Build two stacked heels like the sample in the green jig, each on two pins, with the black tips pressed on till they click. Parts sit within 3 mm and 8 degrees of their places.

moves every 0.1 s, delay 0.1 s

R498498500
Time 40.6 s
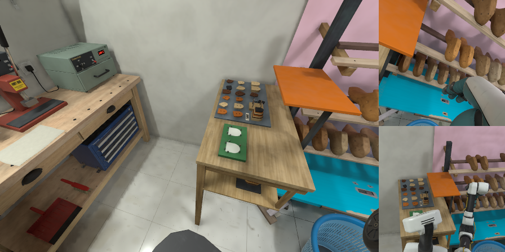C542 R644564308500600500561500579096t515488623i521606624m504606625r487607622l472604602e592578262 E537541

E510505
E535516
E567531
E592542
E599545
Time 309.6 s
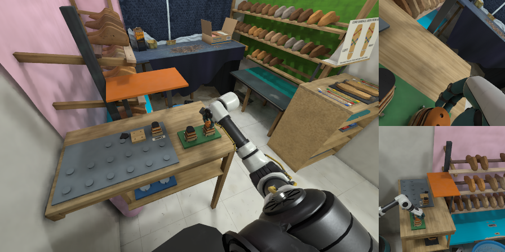C544 R527635398501600499464501593038t515520624i524573625m507574625r490543556l478542551e563613306 E469544

R499499499
R499500499t501508499i499496499m500496499
Rt500503500i500499500m500499500
Rt500499500i500501500m500501500
Rt500497500i500503500m500503500
Rt500495500i500505500m500505500
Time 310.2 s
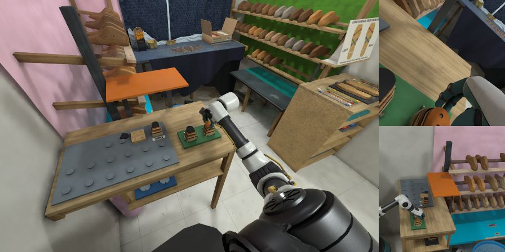C544 R526636398501600499464501593042t515518624i524575625m507576625r490543556l478542551e563613306 E469544

Rt500493500i500507500m500507500r500498504l500498504
Rt500495500i500505500m500504500r500499503l500499503
Rr500498506l501498506
Rr500500504l500500503
Rr500500504l500500503
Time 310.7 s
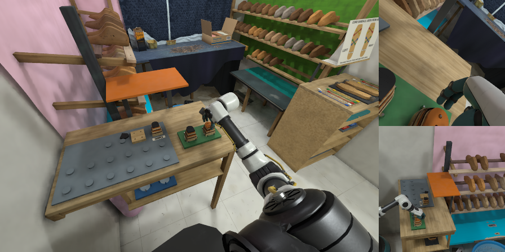C544 R526636398501600499464501593054t515512624i524581625m507581625r490541562l478540556e563613306 E469544

Rr500500502l500500502
Rr500500502
Rr500500502
Rl501500501
R499493499r500499501
R499482499r500499501
R495476501500507500500t500505500i500495500m500495500l500499501
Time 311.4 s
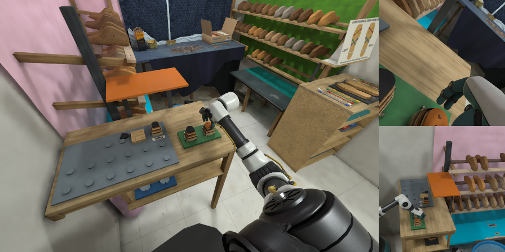C544 R526633398501600500464501593054t515512624i524581625m507581625r490540566l479540559e563612306 E469544

R487481503500517500500
R479489505500526500500t500505500i500495500m500495500
R476495506500530500500t500504500i500495500m500495500
R475497507500532500500t500504500i500495500m500495500
R475499506501532499500t500504500i500495500m500495500
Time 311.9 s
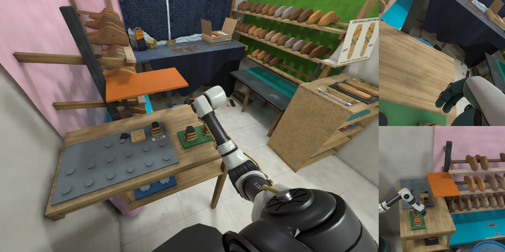C544 R518628402499600499506501600039t515519624i524573625m507573625r490540566l479539560e540616310 E469544

R476499506501532499500t500504500i500495500m500495500
R477499506500531499500t500505500i500495500m500495500
R481498505500526499500t500505500i500495500m500495500
R486498503501518499500t500505500i500495500m500495500
R492498501501511500500t500505500i500495500m500495500
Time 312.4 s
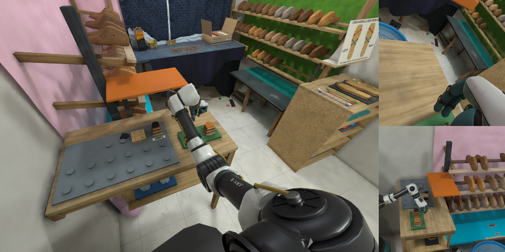C544 R508628405500600500551500586025t515526625i524565625m507565625r490540566l479539560e518611313 E469544

R496498499t500505500i500495500m500495500
Rt500505500i500495500m500495500
Rt500505500i500495500m500495500
Rt500505500i500495500m500495500
Rt500505500i500494500m500494500
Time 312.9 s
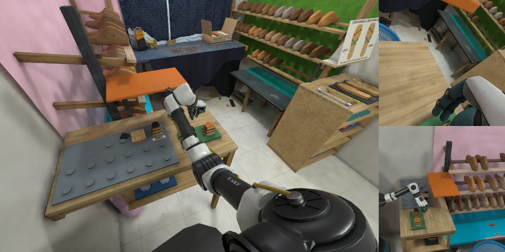C544 R507628405500600500554500584009t515533625i524557626m507557626r490540566l479539560e516610313 E469544

Rt500505500i500494500m500494500
Rt500505500i500495500m500495500
Rt500505500 B500500507
Rt500506500 B500500520
Rt500505499i499497499m499498499r500500499l500500499 B500500535
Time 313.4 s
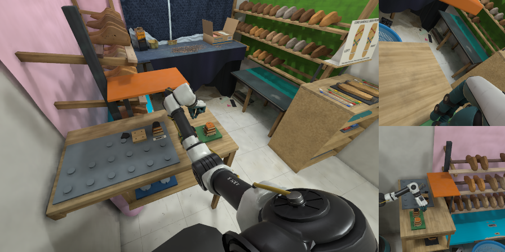C544 R507628405500600500554500584000t515540625i524551626m507551626r490540566l479539560e516610313 E469544

Rt500507497i499496498m499496498r500500498l500501498 B500500547
Rt500504498i499497499m500497499r500500497l501500497 B500500558
Rm500498499r500500497l501501498 B500500567
Rl500501498 B500500575
Rr500501498 B500500578
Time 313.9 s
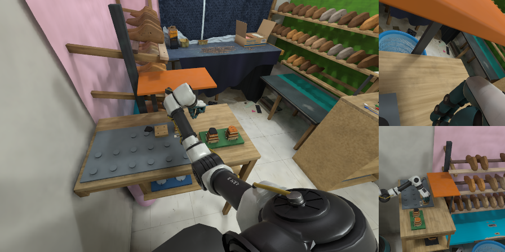C544 R507628405500600500554500584000t515541624i524550626m506550625r490540563l479540557e516610313 E469544

Rl500500499 B500500576
B500500572
B500500566
Rr500500499 B500500558
B500500545
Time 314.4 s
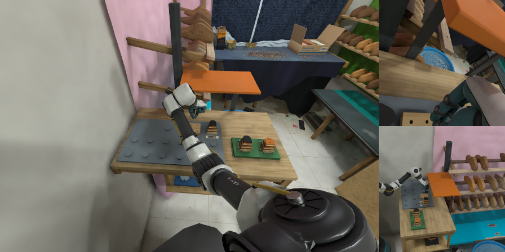C544 R507628405500600500554500584000t515541624i524550626m506550625r490541561l479540556e516610313 E469544

B500500533
B500500518
hold
hold
hold
